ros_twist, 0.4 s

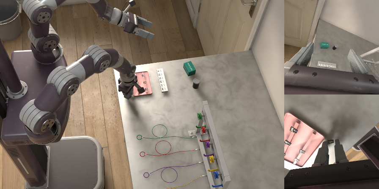R 402 122 16, 0 0 -100, -59 -81 0, 20. L 517 301 279, 88 -14 -44, 0 -95 31, 94. Camera 382 -916 1695, 4 52 -85, 100 -7 1

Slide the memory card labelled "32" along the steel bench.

right_twist: {linear: {x: -0.001, y: 0.000, z: -0.009}, angular: {x: 0.00, y: 0.00, z: 0.03}}
right_gripper: {position: 0.020}
left_twist: {linear: {x: 0.000, y: 0.000, z: 0.000}, angular: {x: 0.00, y: 0.00, z: 0.00}}
left_gripper: {position: 0.094}
